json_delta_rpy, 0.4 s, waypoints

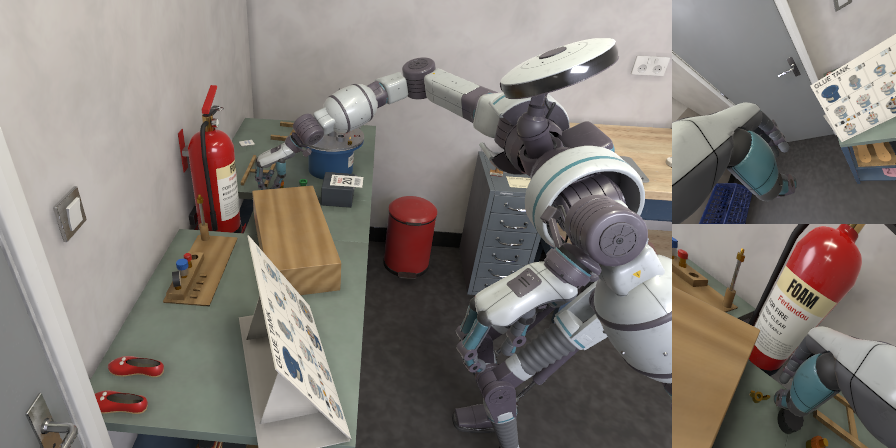R 812 -478 63, 11 1 -99, 99 -2 11, 4, tips 21 41 153, 24 75 154, 8 54 93. L 417 593 382, 0 0 -100, -97 -26 0, 40, tips 21 -27 153, 30 -88 155, 6 -88 154. Base. Camera 721 1152 1006, -8 -83 -56, -100 7 3

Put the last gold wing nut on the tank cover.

{"right": {"position": {"x": -5.1, "y": 9.5, "z": -28.0}, "rotation": {"roll": -0.1, "pitch": 0.0, "yaw": 4.0}, "thumb": {"thumb_x": -0.3, "thumb_y": -0.5, "thumb_z": -0.7}, "index": {"index_x": -0.4, "index_y": 0.3, "index_z": 0.0}, "middle": {"middle_x": 0.3, "middle_y": 0.0, "middle_z": 0.4}}, "left": {"position": {"x": 0.1, "y": -0.5, "z": 0.5}, "thumb": {"thumb_x": -0.1, "thumb_y": 0.5, "thumb_z": 0.0}, "index": {"index_x": 0.0, "index_y": -0.2, "index_z": 0.0}}, "base": {"forward": 0.0, "left": -0.1, "turn_left": 0.0}}
